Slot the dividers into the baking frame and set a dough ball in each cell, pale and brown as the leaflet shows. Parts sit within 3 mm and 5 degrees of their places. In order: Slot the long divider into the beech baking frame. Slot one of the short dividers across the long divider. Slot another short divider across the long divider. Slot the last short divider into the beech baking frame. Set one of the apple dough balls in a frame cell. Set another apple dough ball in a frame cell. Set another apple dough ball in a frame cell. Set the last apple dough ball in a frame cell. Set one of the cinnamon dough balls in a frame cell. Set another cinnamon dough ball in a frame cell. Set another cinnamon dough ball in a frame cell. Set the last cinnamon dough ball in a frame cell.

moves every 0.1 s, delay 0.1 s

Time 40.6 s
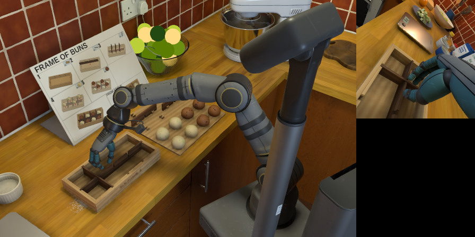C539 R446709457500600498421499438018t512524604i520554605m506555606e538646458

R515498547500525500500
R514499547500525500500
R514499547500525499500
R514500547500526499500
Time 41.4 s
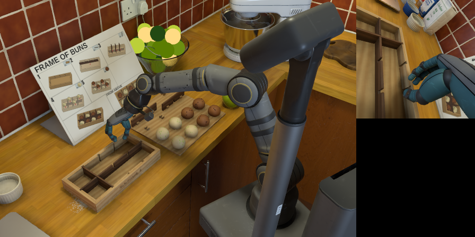C539 R454709485500600499401499488018t512524604i520554605m506555606e546641457

R514499547500525500500
R514500547501525500500
R514500547501526499500
R514499547501526499500
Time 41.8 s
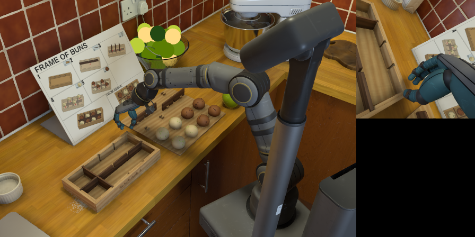C539 R458709499499600499401499515018t512524604i520554605m506555606e547640457

R514499547500526499500
R514500547500525500500
R514501547501525500500
R513502545501524500500
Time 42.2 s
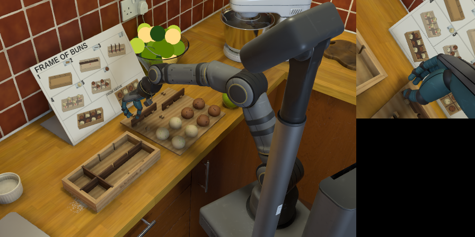C539 R461709512500600499407500538018t512524604i520554605m506555606e546641458

R512507540501521500500
R510510532501515500500
R507510522501509500500
hold
